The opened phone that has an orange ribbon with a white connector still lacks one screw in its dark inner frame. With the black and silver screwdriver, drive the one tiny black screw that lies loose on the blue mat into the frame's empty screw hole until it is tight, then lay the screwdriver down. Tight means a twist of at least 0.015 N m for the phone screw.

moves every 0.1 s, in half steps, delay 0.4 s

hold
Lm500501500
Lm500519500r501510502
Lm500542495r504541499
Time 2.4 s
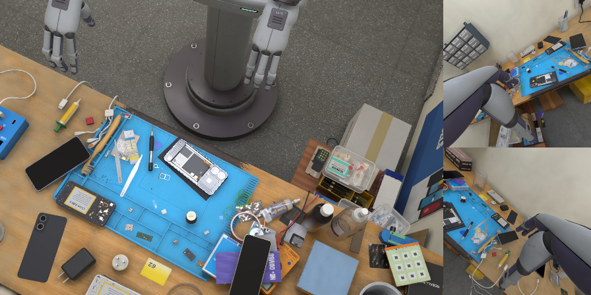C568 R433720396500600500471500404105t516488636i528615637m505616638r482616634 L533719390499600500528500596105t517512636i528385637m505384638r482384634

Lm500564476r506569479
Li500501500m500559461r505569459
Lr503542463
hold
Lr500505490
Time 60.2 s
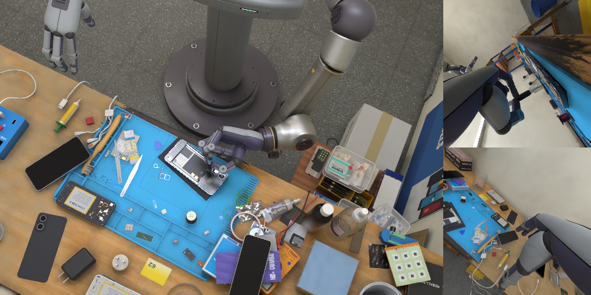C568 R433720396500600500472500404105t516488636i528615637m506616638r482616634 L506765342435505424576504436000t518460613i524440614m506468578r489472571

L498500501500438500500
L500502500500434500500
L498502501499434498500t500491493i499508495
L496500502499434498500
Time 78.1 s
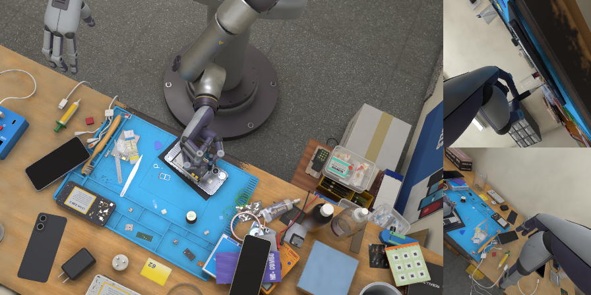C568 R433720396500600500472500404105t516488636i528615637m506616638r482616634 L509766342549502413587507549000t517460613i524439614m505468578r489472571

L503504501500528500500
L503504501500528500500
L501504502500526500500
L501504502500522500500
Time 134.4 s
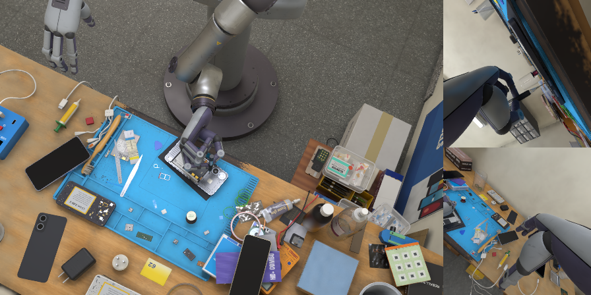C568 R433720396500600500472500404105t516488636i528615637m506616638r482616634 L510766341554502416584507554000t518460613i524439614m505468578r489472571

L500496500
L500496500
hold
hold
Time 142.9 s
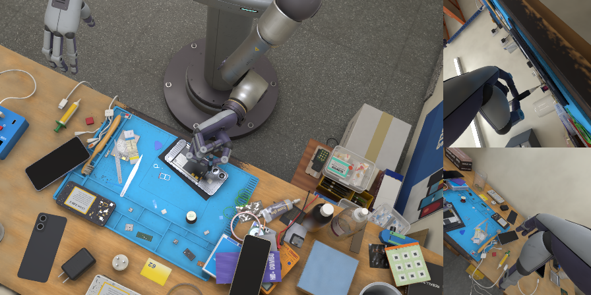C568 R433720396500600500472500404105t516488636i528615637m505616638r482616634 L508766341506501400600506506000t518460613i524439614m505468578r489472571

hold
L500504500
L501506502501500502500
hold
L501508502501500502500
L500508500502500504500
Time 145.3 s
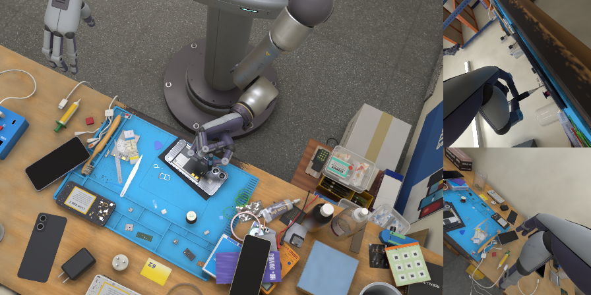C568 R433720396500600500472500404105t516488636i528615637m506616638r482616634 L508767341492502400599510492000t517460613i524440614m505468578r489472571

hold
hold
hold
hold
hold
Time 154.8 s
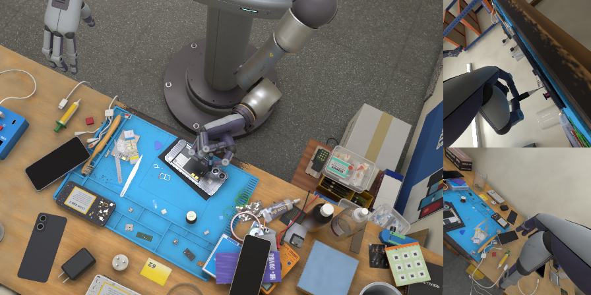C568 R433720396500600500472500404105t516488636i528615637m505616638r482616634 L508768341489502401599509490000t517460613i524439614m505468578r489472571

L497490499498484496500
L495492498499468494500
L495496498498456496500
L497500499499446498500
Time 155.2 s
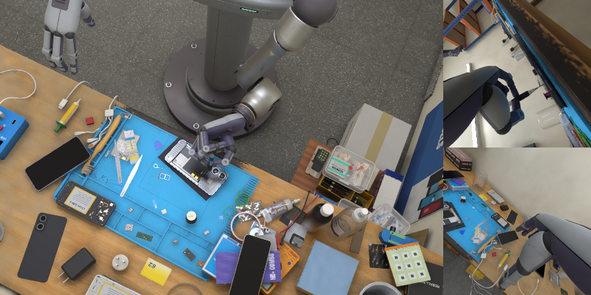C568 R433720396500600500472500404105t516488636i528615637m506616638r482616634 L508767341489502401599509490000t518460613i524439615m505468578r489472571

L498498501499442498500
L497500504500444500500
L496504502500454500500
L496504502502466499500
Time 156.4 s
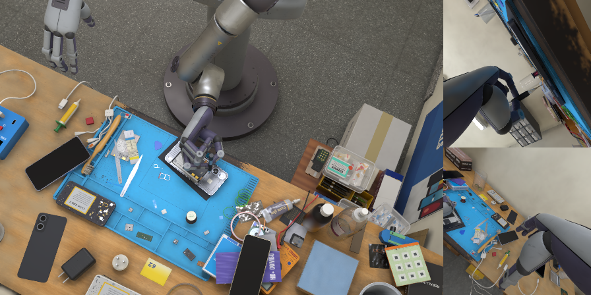C568 R433720396500600500472500404105t516488636i528615637m505616638r482616634 L509766341553501415585506553000t518460613i524439614m506468578r489472571

hold
L500502500
hold
hold
hold
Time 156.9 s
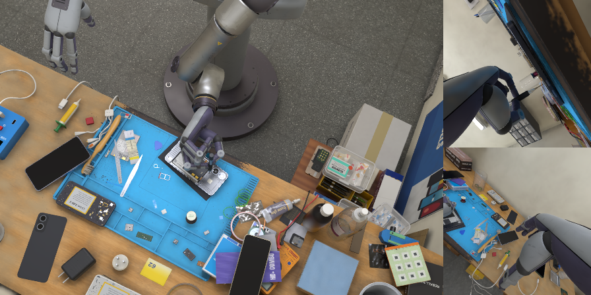C568 R433720396500600500472500404105t516488636i528615637m506616638r482616634 L509767342553501415585506553000t518460613i524439614m505468578r489472571

hold
hold
L498498501
hold
L499500498
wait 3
L501500502
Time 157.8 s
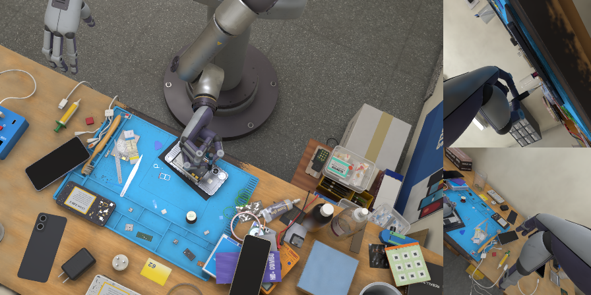C568 R433720396500600500472500404105t516488636i528615637m506616638r482616634 L509767342553501415585506553000t518460613i524439614m505468578r489472571

hold
hold
L500502500
L500504500
L500504500
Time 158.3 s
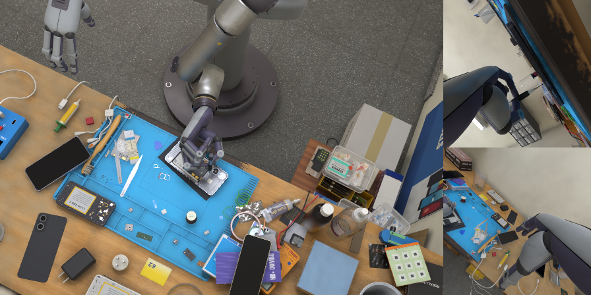C568 R433720396500600500472500404105t516488636i528615637m506616638r482616634 L509767342553501415585506553000t518460613i524439614m506468578r489472571

L500504500
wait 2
L500504500
hold
L500506500
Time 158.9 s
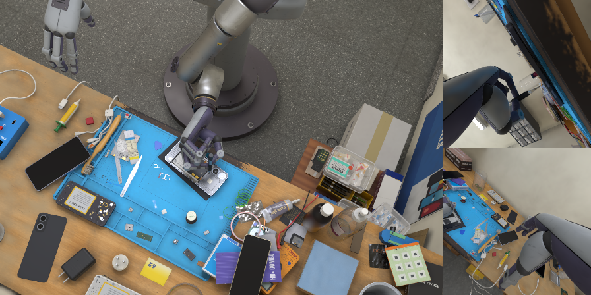C568 R433720396500600500472500404105t516488636i528615637m505616638r482616634 L509767342553501415585507553000t518460613i524439614m506468578r489472571

L500506500503500501500
L502508499
hold
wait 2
L501510502500506500500
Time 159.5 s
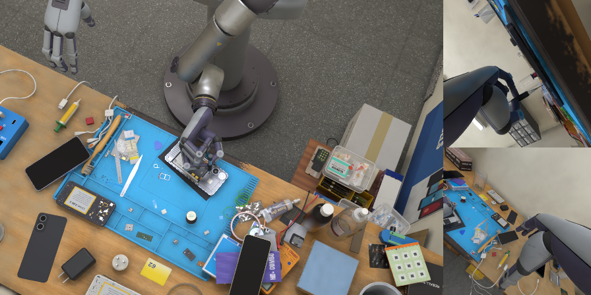C568 R433720396500600500472500404105t516488636i528615637m506616638r482616634 L509767342553502415585507553000t518460613i524439614m505468578r489472571

L501512502500512500500
L504514503500520500500
L504514503502526499500
L503508501502528499500
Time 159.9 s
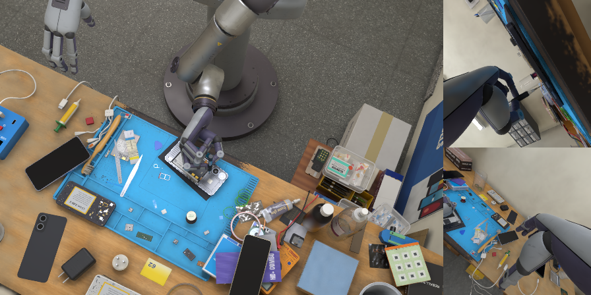C568 R433720396500600500472500404105t516488636i528615637m506616638r482616634 L509767341553502415585507553000t517460613i524439614m506468578r489472571

L503506501500526500500t501492494i499509495
L501502502498516501500t500495499i499510493
L500500500500506500500t500495500r500500499
hold
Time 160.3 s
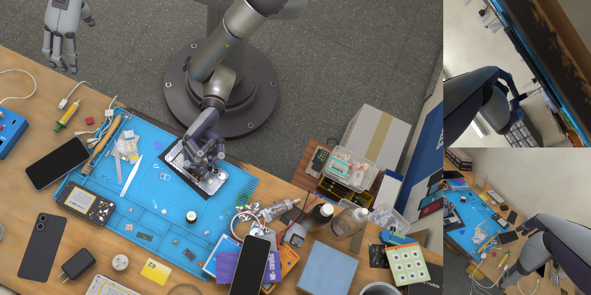C568 R433720396500600500472500404105t516488636i528615637m505616638r482616634 L509769342539503408592507539000t517458611i524439616m506468578r489472571

Lt501494498i499508495
L500500500t501493497i499508495
hold
hold
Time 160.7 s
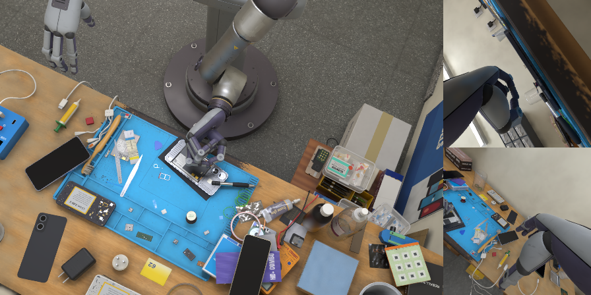C568 R433720396500600500472500404105t516488636i528615637m506616638r482616634 L509769341530503405595507530000t517455610i523445612m505468578r489472571

Lt501497498i500504497m500501497r500501497
Lt500501501i500500499
Lt500502501i500499500m500500501r500500501
Rt500501501i500499501m500498500r500498500 Lm500499506r500499505
R510504493t500507501i499493501m500493500r501493500 L506488504502500504500t500501500m500498509r500499507
R524512486500498500500t500512501i499488501m500488500r501488500 L515474508505500506500t501499500i500502499m500498508r500499506
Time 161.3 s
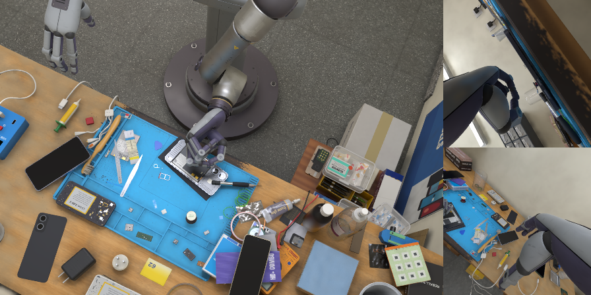C568 R433720396500600500472500404105t516488636i528615637m505616638r482616634 L509769341530503405595507530000t517455611i523446613m505468578r489472570

R543522474498496501500t500514501i499488500m500488500r501488500 L527454514509502513500t501495497i499506496m500499505r500499504
R558528465499496503500t500512500i499490499m500488500r501489500 L537440517513502518500t502491495i500509493m500501500r500499500
R572534456499494503500t500511500i499490500m500488500r501489500 L554446514518502522500t501494497i500506496m500501495r500500495
R581538451496492502500t500512500i499489500m500488500r501489500 L568464507519502526500t501499499i500501499m500501495
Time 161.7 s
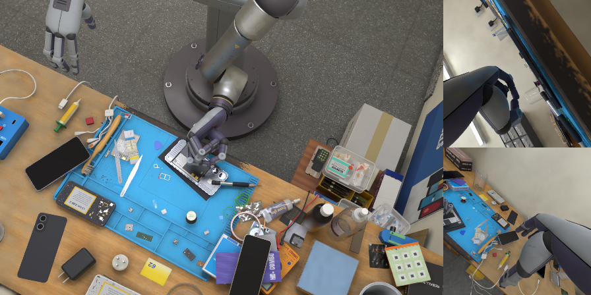C568 R434720396500600500471500404105t517490636i528612638m506613638r483613634 L509769342530503405595508530000t517457612i524444614m505468582r489472573

R584540450496492502500t500512500i499488500m500488500r501489500 L579482497521502530500t500501501i500498501m500501495r500501496
R586542449496494502500t500510500i499489500m500488500r501488500 L581496493521502530500t500501500m500499500r500500501
R585542447496494502500t500509500i499488500m500488500r501488500 L582502491521502530500m500499504r500500504
R585540447496492502500t500509500i499488500m500489500r501488500 L584502490521502530500i500501499m500499506r500500505
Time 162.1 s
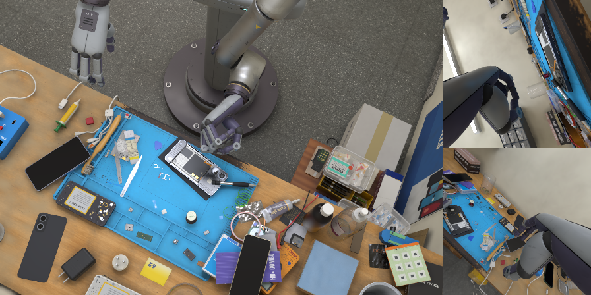C568 R448727387499600499476499403071t517508637i527596638m505596638r484596634 L519757345526519405594519530000t516456612i523446612m506468583r489471573

R585540447496492502500t500509500i499494500m500495500r500494500 L584502490521502530500t501495498i500505497r500500504
R584540448497494504500t500503500i500496500m500496500r500496500 L582504491521502530500t502492496i500508494m500500501r500499500
R585540447497494504500t500503500 L584504490519502531500m500501495r500500496
R584540450496492502500t500504499i500495499m500497499 L584504490519502531500t501497498i500502498r500500495
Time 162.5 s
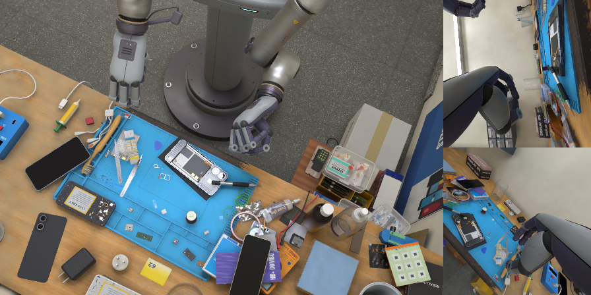C568 R467736376497600497481496402043t517521637i525581638m505580638r485581634 L536757344518539410588534532000t516457612i523444613m505467583r489472574

R584540450498492501500t500502500i500499500m500499500 L584504490521502530500t500502500i500498501m500501495r500501496
R585540447498494501500 L583504488521502530500m500500498
R587540446496494502500m500501500 L580504490519502526500m500499502r500500502
R584542448496492502500 L569504491517502525500t501500500m500499506r500499505
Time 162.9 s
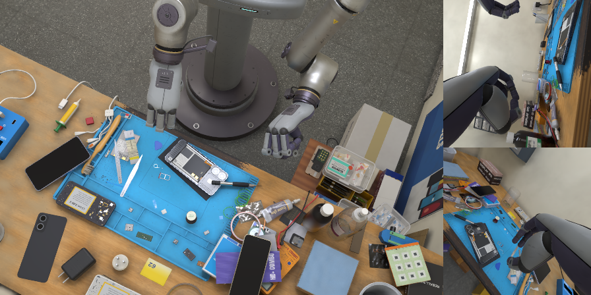C568 R485745365495600495486495401032t517527637i525575638m506575638r486576634 L554759342506555416579548537000t516456611i523446612m505468583r489471574

R584546448496492502500 L555502493514502520500t501495498i500504497r500499505
R579550448496494502500 L538502495509502513500t502491496i500508495m500500501r500500501
R569558450 L521500497504500507500t501492496i499507495m500500496r500500496
R562568454498498501500 Lt501497499i500502499m500501495
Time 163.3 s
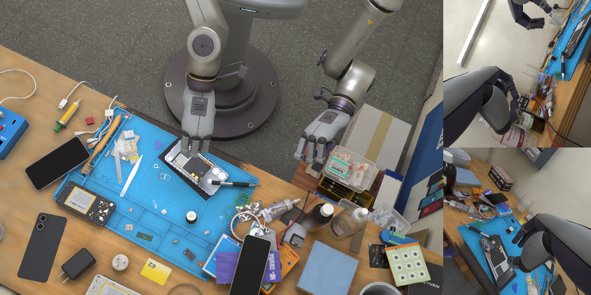C568 R504754353494600494491493401029t516528637i525574638m506575638r486576634 L571760340492566426569557544000t516458611i523444613m505468582r489472572

R546564462 Lt500502500i500498501m500501495r500501496
R536554469 Lt500502501i500497501m500500498r500500499
R523538475 Lm500499503r500500502
R518530482 Lt501500500i500500499m500499506r500500505
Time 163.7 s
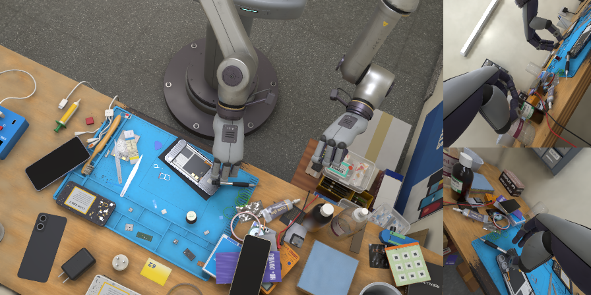C568 R520766342493599492495492400030t516528637i525574638m506575638r486576634 L578760339486570430564560547000t516456611i523447612m505468583r489471573

R508518489 Lt501495497i499505497m500499506r500500505
Lt502491495i499508495m500500501r500500501
Lm500501496r500500496
R500500500 Lt501497499i500502499m500501495
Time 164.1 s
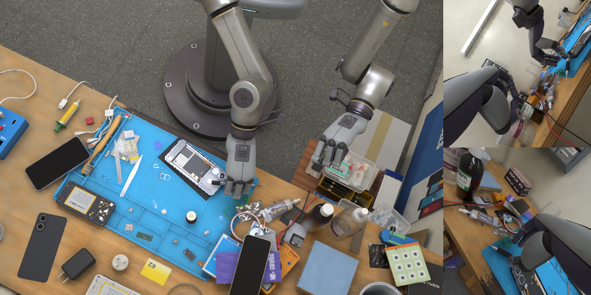C568 R527777336493599492496492400030t516528637i525574638m506575638r486576634 L578760339486570430564560547000t516458612i524444613m506468582r489472572

Rt500503500i500497500m500499500r500498500 Lt500502501i500498502m500501495r500501496
R495504503500496500500t500504499i500498499m500499500r500496500 Lm500500498r500500499
R491512509500492500500t501514497i499492498m500496499 Lm500499503r500500503
R492520511500492500500t500502500i500499500m500497500 Lt501500499i500500499m500499506r500499505
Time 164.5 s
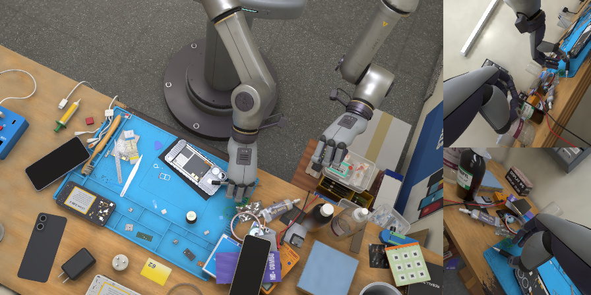C568 R528778335493599492495491400030t516528637i525574638m505575638r486576634 L578760339486570430564560547000t516456611i523446611m506468583r489472573

R496522506t500506498i500496499 Lt501495497i499504496m500499506r500499505
R498518501t499495501i500502501m500501501 Lt502491495i500508494m500500501r500500501
R498514501m500499501 Lt501493496i499506495m500501496r500500496
Rm500499500 Lt501498499i500502499m500501495
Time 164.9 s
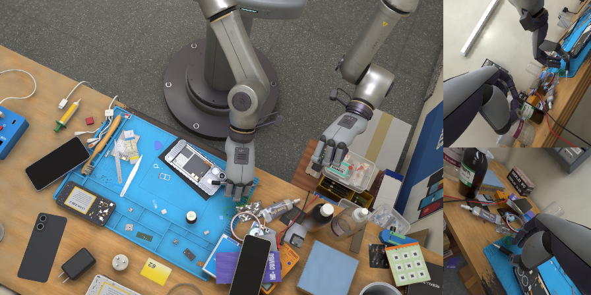C568 R526780336493599491498491400022t517533636i524571637m506574637r486572634 L578760339486570430564560547000t516458612i523444613m505468581r489472571

R500502500t500498501 Lt500502501i500498502m500501495r500501496
Lm500500498r500500499
Li500498501m500499503r500500502
Rt501501500i500498500m500499500r500498500 Lt501499499i500500499m500499506r500499505
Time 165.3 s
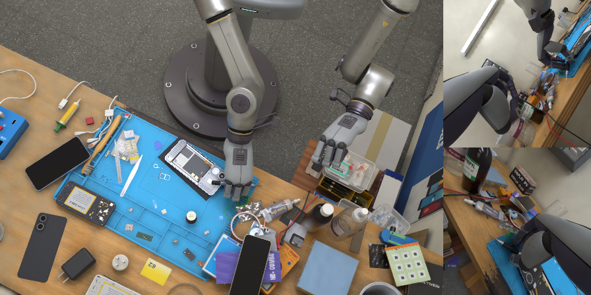C568 R526784337493599491500491400021t516533636i524570638m506572638r486572634 L578760339486570430564560547000t516456611i523446611m506468583r489472573

R500502500t501505500i500495500m500495500r500494500 Lt501495497i500504496r500500505
R500504500 Lt502492495i500508494m500500501r500500501
Rt500505500i500495500m500495500r501494500 Lt501493497i499506496m500500496r500500496
Rt500505500i500495500m500495500r501494500 Lt501498499i500502499m500501495r500500495
Rt500505500i500495500m500495500r501494500 Lt500502501i500498502m500501495r500501496
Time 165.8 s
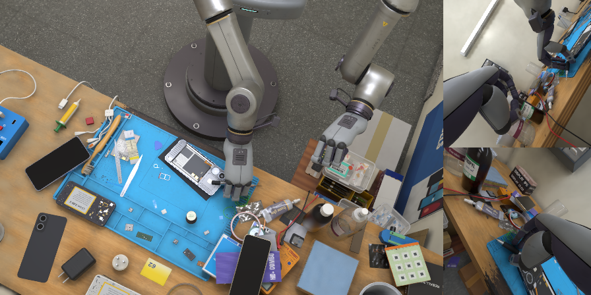C568 R526784337493599491500491400021t516533637i524570638m506571638r486572634 L578760339486570430564560547000t516458612i524444613m505468582r489472572

Rt500503500m500495500r501494500 Li500497502m500500498r500500499
Rt500503499i500498499m500500499 Lt500502501i500498501m500499503r500500503
Rt501507497i500497498m500500499r500498499 Lt501500500i500500499m500499506r500499506
Rt501512496i500495498m500499499r500498499 Lt501495498i500505497m500499506
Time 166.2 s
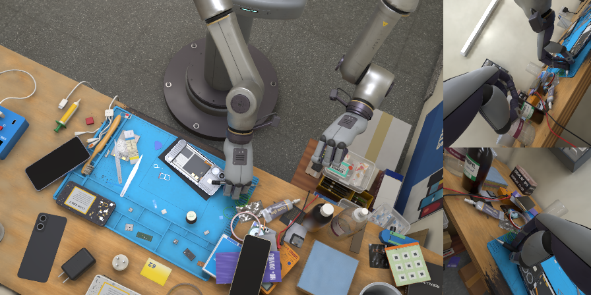C568 R526784337493599491500491400010t516537637i524564638m505564638r487564634 L578760339486570430564560547000t516456611i523446611m506468582r489472572

Ri499494498m500498499r500498499 Lt501491495i499508494m500500501r500500501
Lm500500497r500500497
Lt501496498i500504498m500501495r500500495
Rt501512496i499492497m500497499 Lt501500500i500500501m500501495r500501496
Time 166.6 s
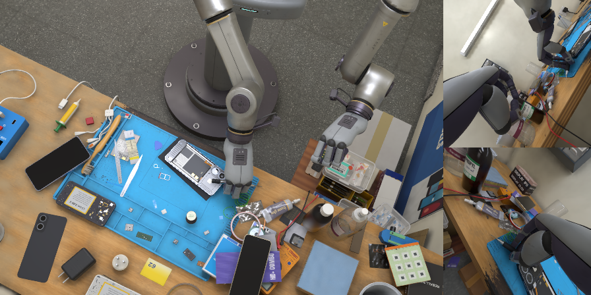C568 R526784337493599491500491400008t516538637i523563638m505563637r487559634 L578760339486570430564560547000t516458612i524444613m506468583r489472574

Rt502522492i499487495m500494498r500497499 Lt500502501i500498502m500501495r500501497
R499502498t504534485i498480492m500491496r500495498 Lt500502501i500498501m500500501r500500501
R499500498t504535484i498479491 Lm500499505r500499504
R500500500m500491495r500495498 Lt501500500m500499508r500499506
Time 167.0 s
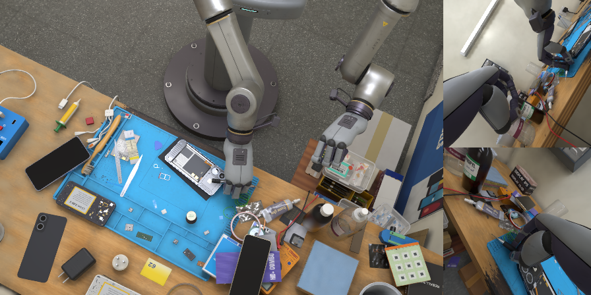C568 R526784337493599491500491400007t517539637i523563638m505562637r487559634 L578760339486570430564560547000t516456611i523446611m506468583r489471573

R499490503 Lt501495497i500505497
R496478506i498478490 Lt502491495i500508494m500500501r500500501
R495470507 Lt501491495m500500496r500500496
R495472509 Lt501495498i500504498m500501495
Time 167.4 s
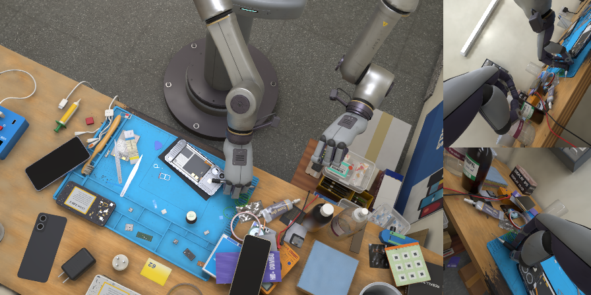C568 R526784337493599492500492400005t517540637i523562638m506561637r488559634 L578760339486570430564560547000t516458612i524444613m505468581r489472572

R496480506 Lt501500500i500500501m500501495r500501496
Lt500502501i500498502m500501495r500501497
Li500498501m500500501r500500501
R500500500 Lm500499504r500500504
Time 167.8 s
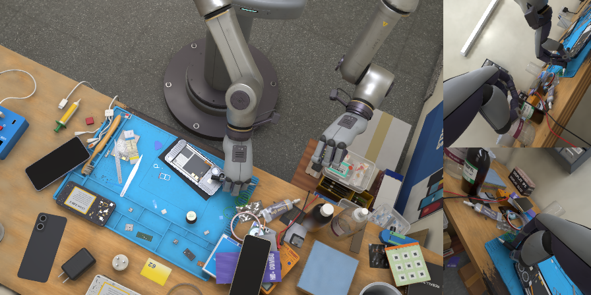C568 R526781338493599491500491400005t517540637i523562638m505561637r488558634 L578760339486570430564560547000t517456611i523446611m506467586r489471576

Lt500499499i500501499m500499507r500499506
R500494500500494500500 Lt501495497i500505496m500499505
R498486501501488502500 Lt502491495i500508494m500500501r500500499
R495480503499482503500t502534484 Lt502493496i500506495m500501495r500500495
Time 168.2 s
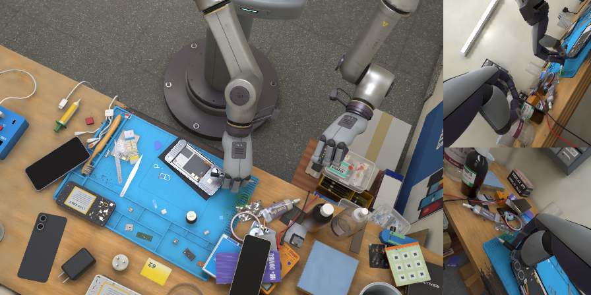C568 R525778339493599491500491400005t517540637i523562638m506561637r488558634 L578760339486570430564560547000t516457612i523445613m505469579r489472571

R495478503498476501500 Lt501498499i500501499
R490476503496472502500 Lt500502501i500497502m500501495r500501496
R491478504497470504500 Lm500500498r500500499
R491476504495470504500 Lt500502501i500498501m500499503r500500502
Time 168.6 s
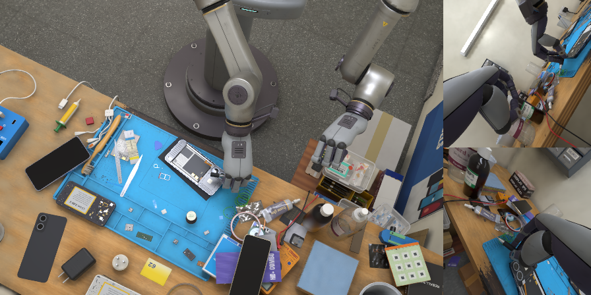C568 R525776339493599491505492400005t517540637i523562638m505561637r488558634 L578760339486570430564560547000t516456611i523446611m506467586r489471576

R493476504493470504500 Lt501498499i500502498m500499506r500500505
R491480504491470504500 Lt501493496i499506495m500499504r500500504
R492480506491470504500 Lt502491495i500508494m500500499r500500499
R492482506488472503500 Lt501493496i499506496m500501495r500500496
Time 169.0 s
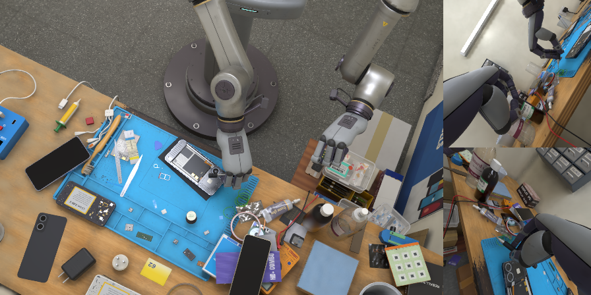C568 R523771340493599488525490404005t517540637i523562638m506561637r488558634 L578760339486570430564561547000t516457612i524444613m505469580r489472571

R492482506488472503500 Lt501498499i500502499m500501495r500500495
R490486507487474506500 Lt500502501i500498502m500501495r500501496
R493486508487474504500 Lt500503501m500500499r500500499
R490488507485476505500 Lm500499504r500499503
